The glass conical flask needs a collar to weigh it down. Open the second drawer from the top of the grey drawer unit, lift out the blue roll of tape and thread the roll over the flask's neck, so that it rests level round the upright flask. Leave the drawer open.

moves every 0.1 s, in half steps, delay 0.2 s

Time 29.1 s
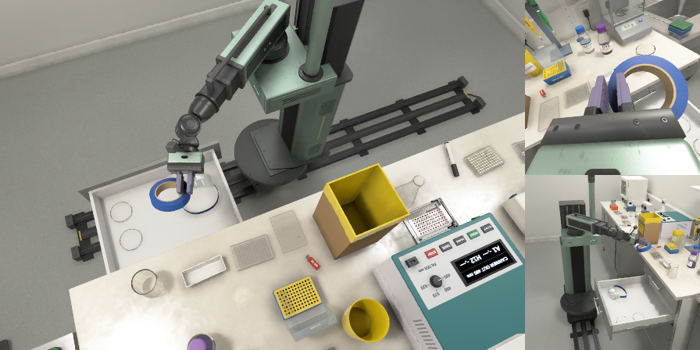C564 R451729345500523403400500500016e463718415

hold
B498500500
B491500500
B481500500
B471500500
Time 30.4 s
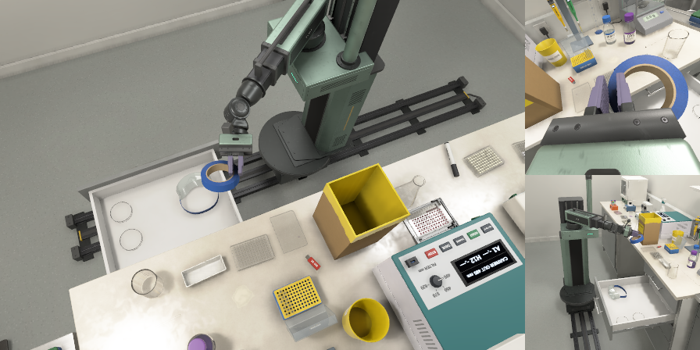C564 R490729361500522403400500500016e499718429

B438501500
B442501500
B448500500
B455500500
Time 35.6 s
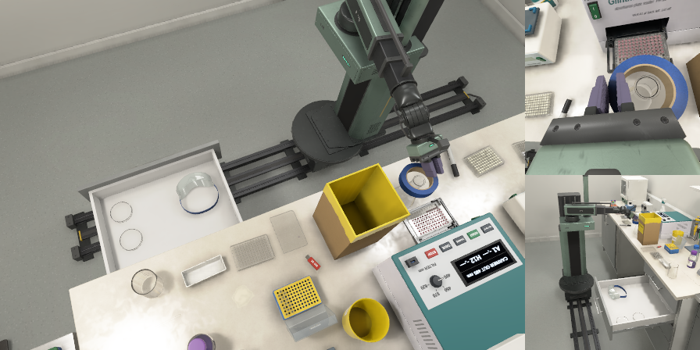C564 R639743367539552424411500455015e616718429

hold
R500508500e502510501
R500524500e502524501
R500540500e503536500
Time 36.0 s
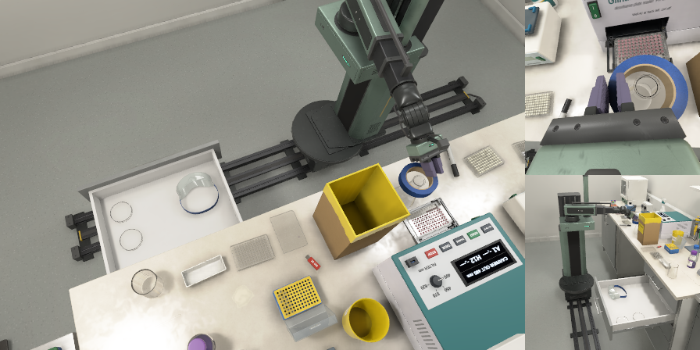C564 R639744367538552424411500455015e616718429

R500552500e502544497
R500554500e502544497
R500552500e501542498
R500550500e503542500
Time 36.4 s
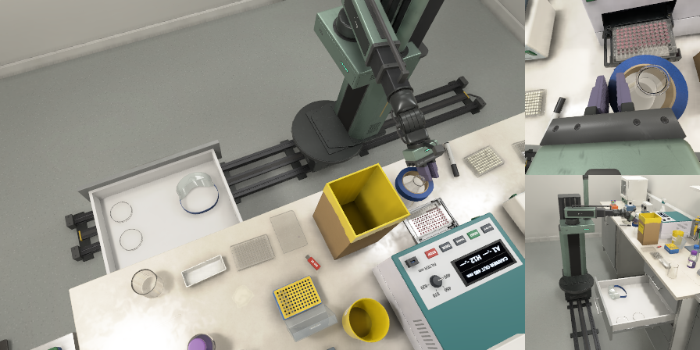C564 R639753367538553424411500455015e616726429

R500546500e502542501
R500534500e499540504
R500518500e500524503
hold
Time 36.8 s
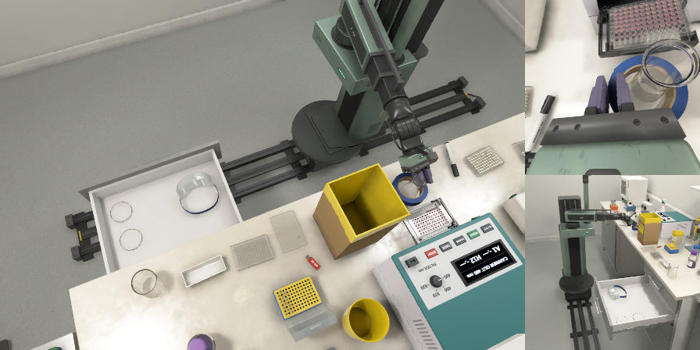C564 R639762367538553424411500455015e616736429

hold
hold
hold
R500500500500500500510
R500500500500500500505
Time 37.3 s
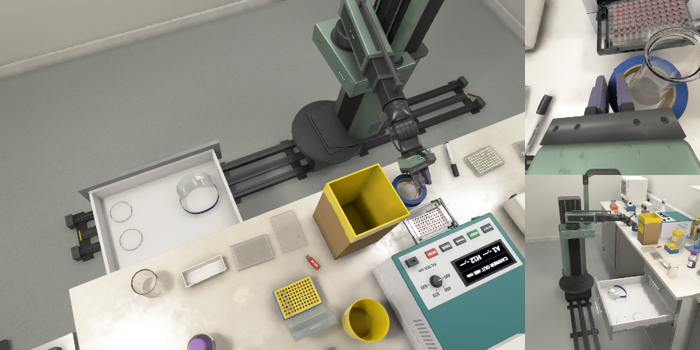C564 R639764367539552424411500455015e616738429

hold
hold
hold
hold
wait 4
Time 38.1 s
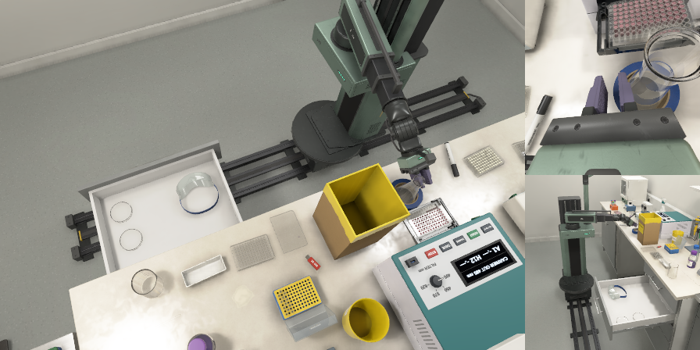C564 R639764367539552424411500455020e616738429

R503500510500500500540
R506500522500500500540
R509498539498498499540
R508496550498492499540
R503492560495482496540
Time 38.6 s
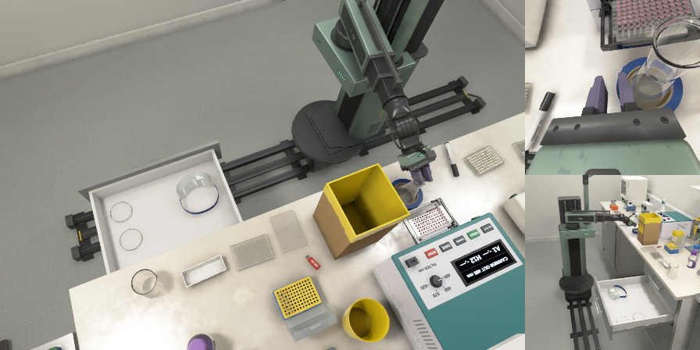C564 R640764371539552424411500455024e616738432

R497488565494474495540
R493486570492470494534
R493486570493470492500
R492486568493470492500
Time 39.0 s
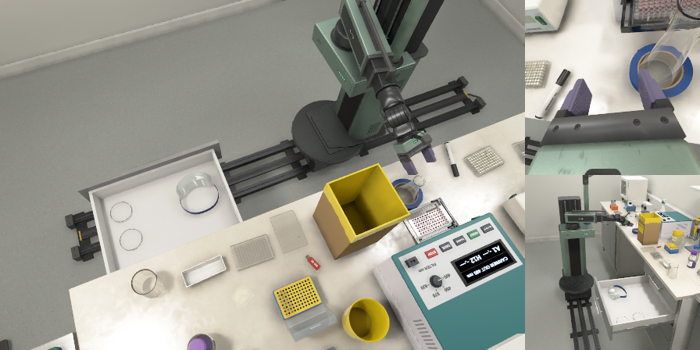C564 R640762385551547428419500442082e612738443

R493486567492470494500
R494488555494476495500
R495492536495482496500
R497496518
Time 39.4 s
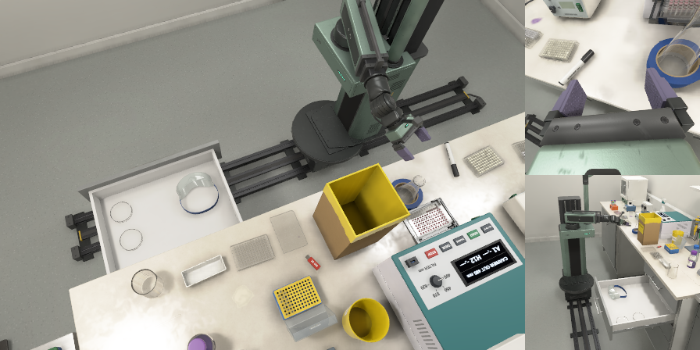C564 R638758400568541439433500426094e604738453

hold
hold
hold
hold
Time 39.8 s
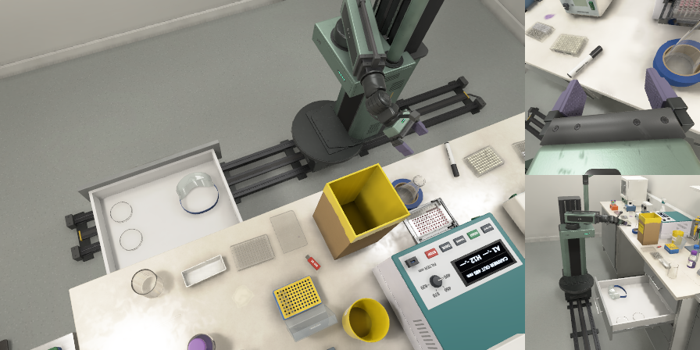C564 R638758403572539443438500422094e601738456

hold
hold
hold
hold
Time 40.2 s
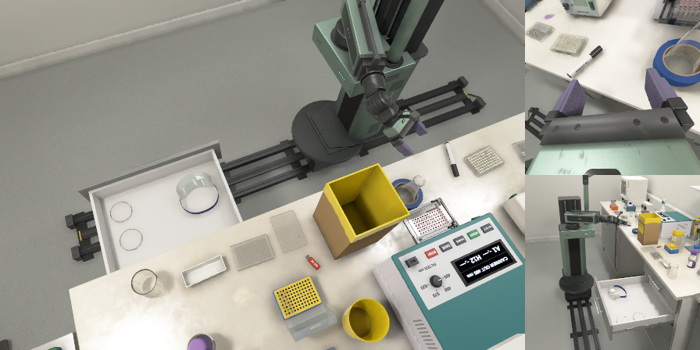C564 R638758403572539443438500422094e601738456

hold
hold
hold
hold
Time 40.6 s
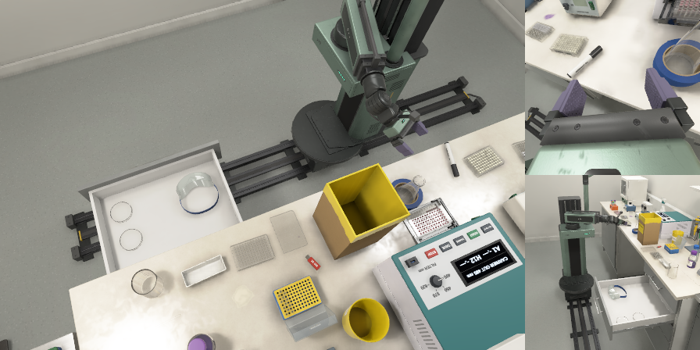C564 R638758403572539443438500422094e601738456

done
